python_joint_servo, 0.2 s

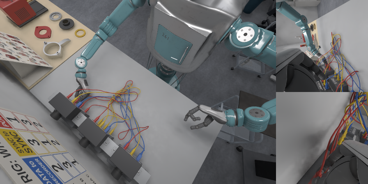R joints 40 31 -30 64 96 -34 -146, 676 -266 33, 91 -2 -42, -4 99 -15, 0, tips 15 35 124, 16 57 125, 7 45 63. L joints 62 97 -66 124 140 -35 -130, 433 298 229, 74 -22 -64, 29 96 0, 15, tips 15 -26 125, 15 -68 125, 6 -44 74. Torso joints 265. Base. Camera 658 155 809, -31 -20 -93, -63 78 4
right.servo_j([0.706, 0.548, -0.526, 1.110, 1.675, -0.598, -2.542])
right.gripper.move(0.000)
right.move_thumb(0.015, 0.035, 0.124)
right.move_index(0.016, 0.057, 0.125)
right.move_middle(0.007, 0.045, 0.063)
left.servo_j([1.086, 1.689, -1.146, 2.166, 2.439, -0.614, -2.261])
left.gripper.move(0.015)
left.move_thumb(0.015, -0.026, 0.125)
left.move_index(0.015, -0.068, 0.125)
left.move_middle(0.006, -0.044, 0.074)
torso.move(0.265)
base.move(0.000, 0.000, 0.000)

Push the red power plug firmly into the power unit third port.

right.servo_j([0.729, 0.538, -0.531, 1.077, 1.669, -0.611, -2.556])
right.move_thumb(0.019, 0.064, 0.111)
right.move_index(0.021, 0.028, 0.111)
left.servo_j([1.086, 1.686, -1.145, 2.163, 2.437, -0.615, -2.258])
left.gripper.move(0.014)
left.move_middle(0.006, -0.044, 0.075)
